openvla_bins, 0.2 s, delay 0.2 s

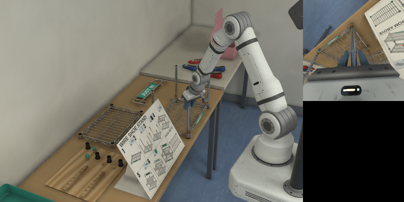R 194 25 1887, -18 63 75, -83 31 -46, 31. Base. Camera 1196, -3 -86 -51

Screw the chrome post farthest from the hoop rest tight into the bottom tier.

129 122 124 106 136 115 73 128 128 128
